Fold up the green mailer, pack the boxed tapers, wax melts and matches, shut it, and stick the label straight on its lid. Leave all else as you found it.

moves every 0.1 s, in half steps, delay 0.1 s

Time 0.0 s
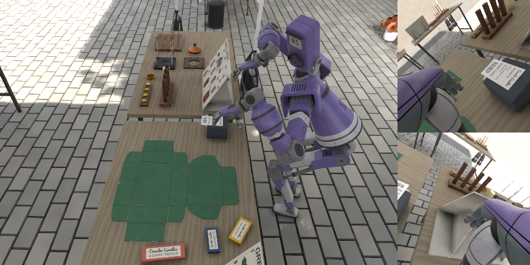C542 R568728605500600500407500536096t515488623i521606624m504606625r487607622e606685670 L540735522500600500593500464096t515512623i521394624m504394625r487393622e605736478

hold
R500496500 L500496500
R500486500e499494498 L500486500e498492501
R502474499e499486498 L502474499e498480501
R502464499e500476497 L502464499e500468500
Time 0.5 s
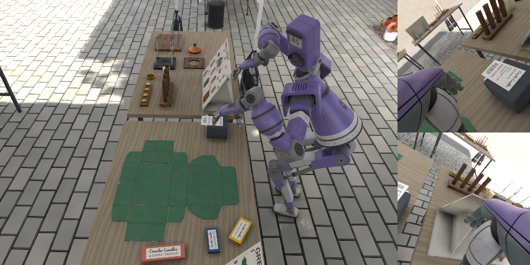C542 R568724605500600500407500536096t515488623i521606624m504606625r487607622e606684670 L540732522500600500593500464096t515512623i521394624m504394625r487393622e604734478

R502456499e503468497 L500456500e498460501
R500448500501500502500e506462498 L500446500e497452500
R500452500e506462498 L500452500501500502500e500454500
R500456500e504464499 L500456500e502458499
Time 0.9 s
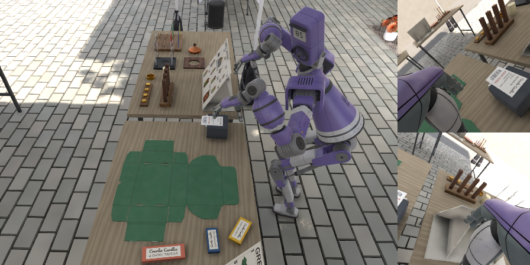C542 R569714605499600501407499536096t515488623i521606624m504606625r487607622e607676669 L540721522500600501593501464096t515512623i521394624m504394625r487393622e604724478

R500456500e506462500 L500456500e502456499
R500460500e506462500 L500458500e502456499
R500460500e506462500 L500460500e502458499
R500456500e506460500 L500456500e500456500
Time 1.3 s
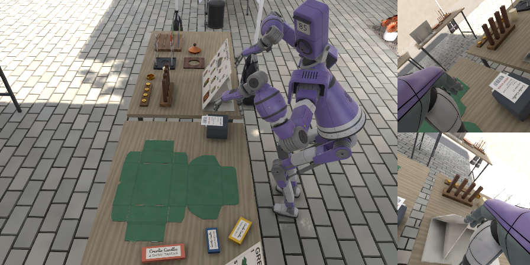C542 R569704604499600501407499536096t515488623i521606624m504606625r487607622e608667668 L540712522499600501593501464096t515512623i521394624m504394625r487393622e604714478

R500458500e506462500 L500458500e500456500
R500458500e506462500 L500460500e502456499
R500456500e507460499 L500458500e502456499
R500458500e506462500 L500458500e502456499
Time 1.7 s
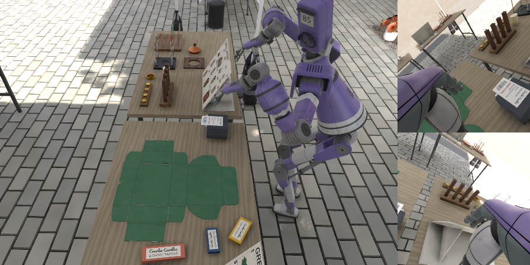C542 R569695604499600501407499536096t515488623i521606624m504606625r487607622e609659668 L540702522499600501593501464096t515512623i521394624m504394625r487393622e604705477

R500462500e506462500 L500460500e502458499
R498462501e506462500 L500460500e503458500
R498460501e506462500 L500462500e503456500
R500466500e506462500 L498466501e504460499
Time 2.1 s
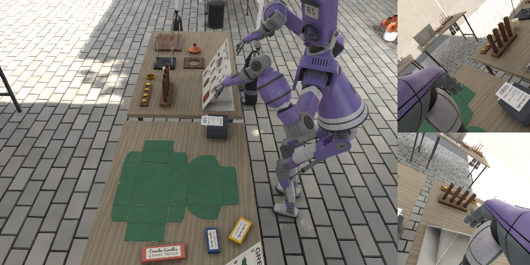C542 R568685605499600501407499536096t515488623i521606624m504606625r487607622e610650668 L540692522499600501593501464096t515512623i521394624m504394625r487393622e605695477

R500478500e504470502 L498478501499500498500e503470500
R498490501499500498500
hold
hold
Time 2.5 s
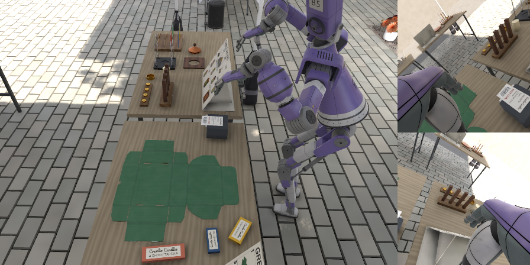C542 R568684605500600500407500536096t515488623i521606624m504606625r487607622e611647668 L540691522500600500593500464096t515512623i521394624m504394625r487393622e605692477

hold
hold
hold
Lm500501500
Li498500500m500515500r500508501
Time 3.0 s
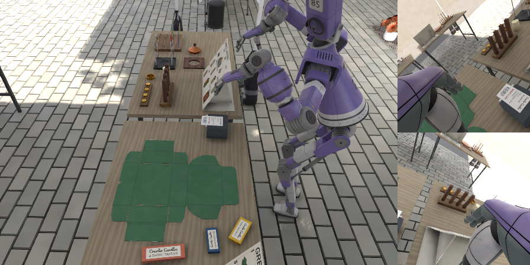C542 R568683605500600500407500536096t515488623i521606624m504606625r487607622e611647668 L540691522500600500593500464096t515512623i521394624m504395625r487393622e605691477

Li496500500m500547485r500538496
Li495500500m501554465r502562471
Lm502540454r503552451
Li498500500m502516466r503524452
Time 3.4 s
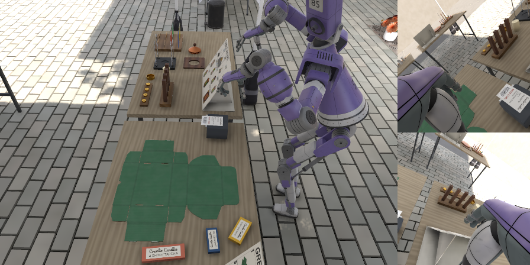C542 R568683605500600500407500536096t515488623i521606624m504606625r487607622e611647668 L540691522500600500593500464073t515512623i516396624m505452591r489456593e605691477

hold
Lm501501495r500501493
Lr500500498
Rm500499500 Lm500500499
Ri498500500m500485500r500492501
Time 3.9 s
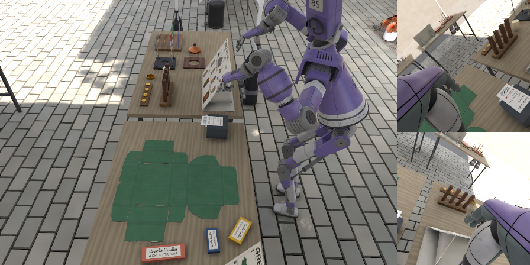C542 R568683605500600500407500536096t515488623i521606624m504606625r487607622e611647668 L540691522500600500593500464072t515512623i515394624m507456575r490460567e605691477

Ri496500500m500453485r500462496 Lr500500499
Ri495500500m501446465r502438471
Rm502460454r503448450
Ri498500500m502484466r503475455
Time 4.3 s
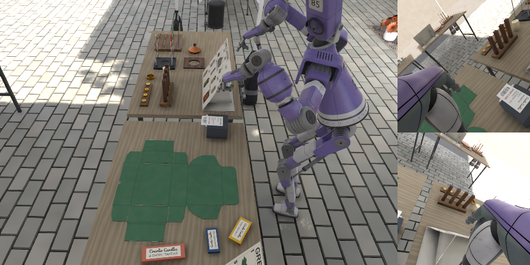C542 R568683605500600500407500536072t515488623i516604624m505546584r490541583e611647668 L540691522500600500593500464072t515512623i515394624m506456574r490460566e605691477

Rr501496474
Rm501499495r500500491
Rr500501496
hold
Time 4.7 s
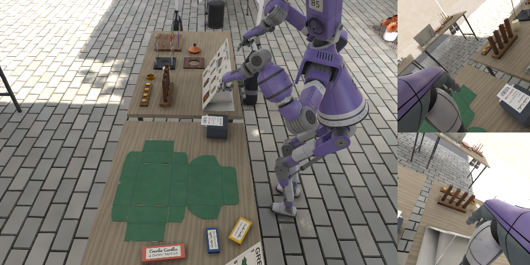C542 R568683605500600500407500536072t515488623i515606624m507544575r490540567e611647668 L540691522500600500593500464072t515512623i515394624m506456574r490460566e605691477

Rr500500499 B501503502
B503506504
R497500497 B504509506
B505512508
B506515510
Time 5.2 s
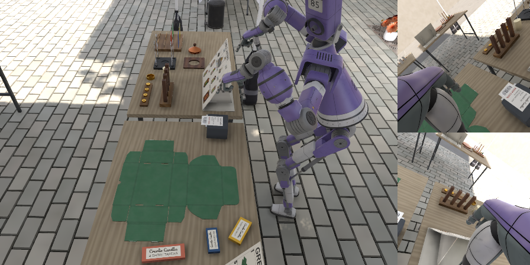C542 R565683600500600500406500535072t515488623i515606624m507544575r490540566e607647664 L538691517500600500594500465072t515512623i515394624m506456574r490460566e604691473

B507518512
B508521514
B509523516
B511525517
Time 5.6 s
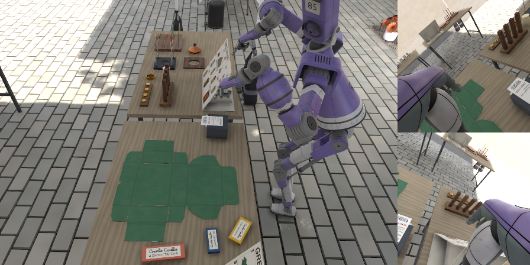C542 R558683589500600500405500531072t515488623i515606624m507544575r490540566e597647654 L535691505500600500595500469072t515512623i515394624m506456574r490460566e603691464

B512528519
B512531520
B513533522
B514534523
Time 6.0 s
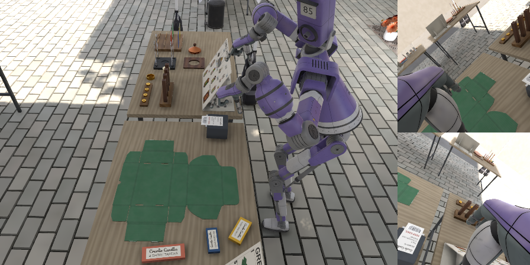C542 R549683572500600500403500525072t515488623i515606624m507544575r490540566e584647639 L531691486500600500597500475072t515512623i515394624m506456574r490460566e601691449

B514535524
B514537524
B515538525
B515539526
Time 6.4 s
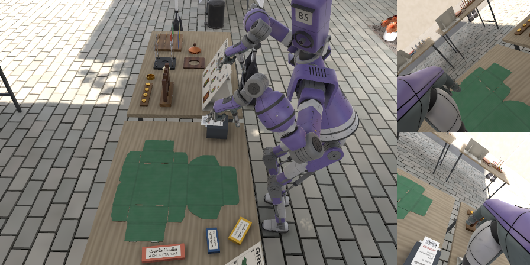C542 R540683553500600500402500519072t515488623i515606624m507544575r490540566e569647620 L527691467500600500598500481072t515512623i515394624m506456574r490460566e600691432

B516540527
B516539526
B516540527
B515540527
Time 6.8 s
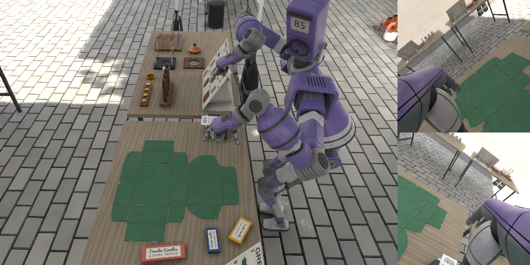C542 R531683528500600500401500511072t515488623i515606624m507544575r490540566e554647598 L525691441500600500599500489072t515512623i515394624m506456574r490460566e600691413

B515540526
B515538525
B515538526
B515537525
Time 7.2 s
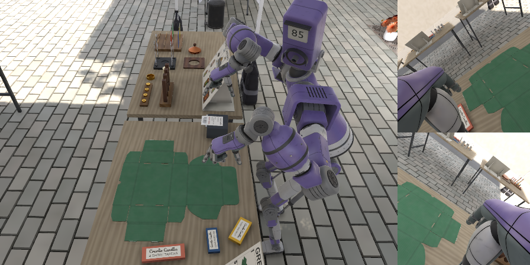C542 R524683504500600500400500503072t515488623i515606624m507544575r490540566e541647575 L525691416500600500600500497072t515512623i515394624m506456574r490460566e602691394

L500500500 B515536524
B514534523
B513533522
B512531521
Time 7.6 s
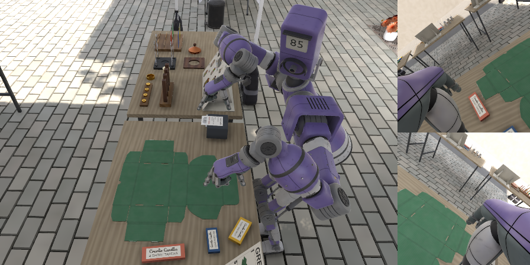C542 R519683481500600500400500496072t515488623i515606624m507544575r490540566e531647553 L526691394500600500600500505072t515512623i515394624m506456574r490460566e605691377

B511529519
B510526518
B510524516
B509521514
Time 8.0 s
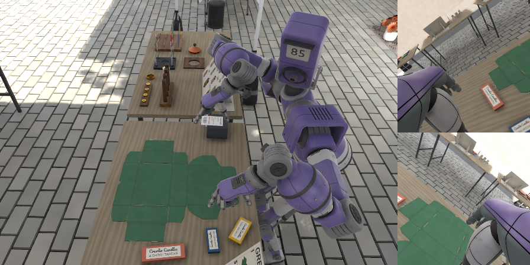C542 R516683462500600500401500490072t515488623i515606624m507544575r490540566e525647536 L529691376500600500599500510072t515512623i515394624m506456574r490460566e608691365

B508518512
B506516511
B505513509
B504510507
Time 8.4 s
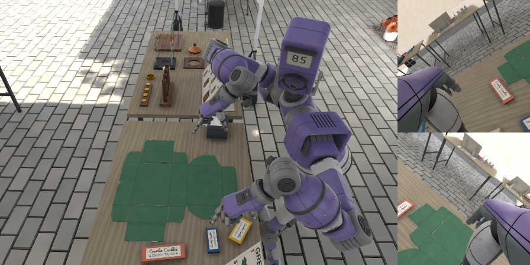C542 R515683451500600500401500486072t515488623i515606624m507544575r490540566e521647526 L531691365500600500599500514072t515512623i515394624m506456574r490460566e610691357

B503506504
B502503502
hold
hold
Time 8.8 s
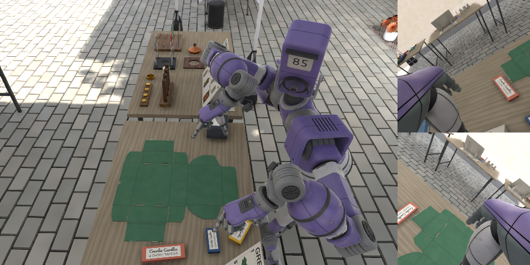C542 R515683447500600500401500485072t515488623i515606624m507544575r490540566e520647523 L531691361500600500599500515072t515512623i515394624m506456574r490460566e610691355

hold
hold
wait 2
R505504496498500494500
R513512491492498488500
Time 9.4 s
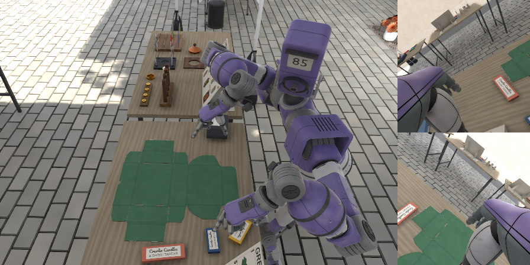C542 R515683447500600500401500485072t515488623i515606624m507544575r490540566e520647523 L531691361500600500599500515072t515512623i515394624m506456574r490460566e610691355

R524520485486498478500e491518508
R533524480482498468500e489522509
R546526473477498456500e485534510
R560524469471500446500e482544516
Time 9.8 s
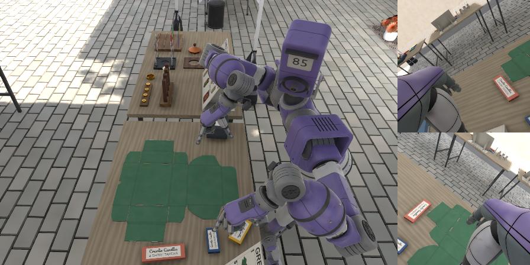C542 R522688443519597489403517483072t515488623i515606624m507544575r490540566e518652525 L531691361500600500599500515072t515512623i515394624m506456574r490460566e610691355

R570516465465504435500e482550521
R575500464463508424500e483554523
R578482464461510412500e483566523
R572456467460516402500e484578527
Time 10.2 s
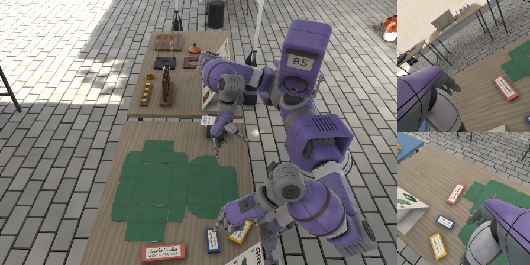C542 R541687433567563461427563475072t515488623i515606624m507544575r490540566e514664529 L531691361500600500599500515072t515512623i515394624m506456574r490460566e611691355

R560432471461522391500e488582529
R533408480463528384500e494584532
R498392489465532371500e499594535
R453388501470532362500e506596537
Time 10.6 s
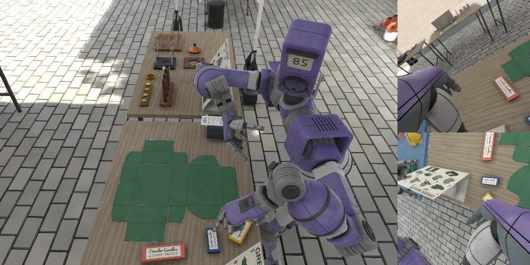C542 R549666427577482438490591460072t515488623i515606624m507544575r490540566e512682536 L531691361500600500599500515072t515512623i515394624m506456574r490460566e610691355

R406396513474534355500e513598539
R364422526479534354500e520596541
R329458541483534347500e528596542
R301506554487532342500e538594544
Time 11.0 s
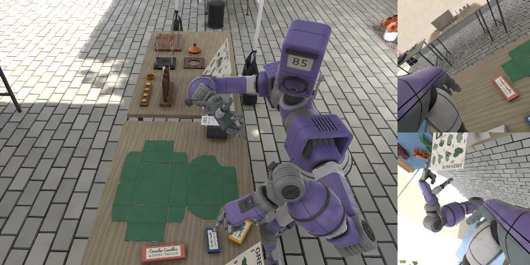C542 R525647431513425435555560442072t515488623i515606624m507544575r490540566e516701545 L531691361500600500599500515072t515512623i515394624m506456574r490460566e610691355

R293560567487532342500e544590544
R301616576488530340500
R333664579489528348500
R368700586492528351500e561570542
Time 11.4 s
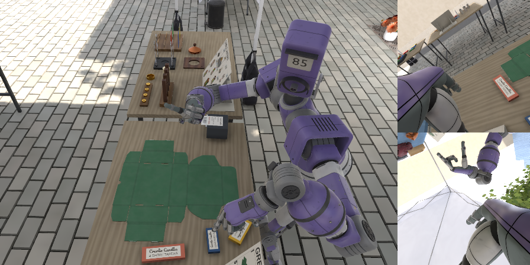C542 R479665446423462449562476425072t515488623i515606624m507544575r490540566e526718555 L531691361500600500599500515072t515512623i515394624m506456574r490460566e610691355

R410724589493528355500
R456726589495528364500
R491702590498528379500e553536539
R514666592503526397500e544522536
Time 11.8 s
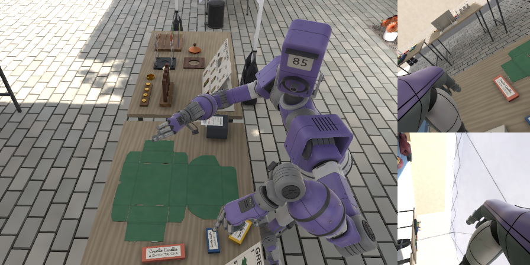C542 R463714466420549466495438422072t515488623i515606624m507544575r490540566e539729563 L531691361500600500599500515072t515512623i515394624m506456574r490460566e610691355

R524628591507526411500e533508535
R527586585509524428500e522496531
R528560581510520441500e515490529
R526538573512516453500e511488525
